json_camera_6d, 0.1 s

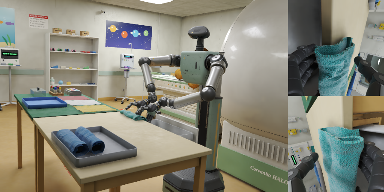R -110 134 1941, -77 50 -40, 35 86 38, 78, tips 0 -48 145, 23 49 147, 0 48 147, -23 48 147. L -28 161 1821, -77 50 -40, -36 -85 -38, 79, tips 0 49 145, 23 -48 147, 0 -48 147, -23 -47 146. Base. Camera 1233, 5 -99 -15
{"right": {"position": [-0.110, 0.134, 1.941], "rotation": [-0.532, -0.150, 0.833, 0.353, 0.855, 0.379], "gripper": 0.078, "thumb": [0.000, -0.048, 0.145], "index": [0.023, 0.049, 0.147], "middle": [0.000, 0.048, 0.147], "ring": [-0.023, 0.048, 0.147]}, "left": {"position": [-0.028, 0.161, 1.821], "rotation": [0.530, 0.143, -0.836, -0.364, -0.852, -0.377], "gripper": 0.079, "thumb": [0.000, 0.049, 0.145], "index": [0.023, -0.048, 0.147], "middle": [0.000, -0.048, 0.147], "ring": [-0.023, -0.047, 0.146]}, "base": [0.000, 0.000, 0.000]}

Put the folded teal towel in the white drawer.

{"right": {"position": [-0.104, 0.134, 1.945], "rotation": [-0.532, -0.148, 0.833, 0.353, 0.856, 0.378], "gripper": 0.074, "thumb": [0.000, -0.048, 0.145], "index": [0.023, 0.044, 0.147], "middle": [0.000, 0.043, 0.147], "ring": [-0.023, 0.043, 0.147]}, "left": {"position": [-0.021, 0.161, 1.825], "rotation": [0.531, 0.143, -0.836, -0.364, -0.852, -0.377], "gripper": 0.074, "thumb": [0.000, 0.048, 0.145], "index": [0.023, -0.043, 0.147], "middle": [0.000, -0.043, 0.147], "ring": [-0.023, -0.041, 0.146]}, "base": [0.000, 0.000, 0.000]}
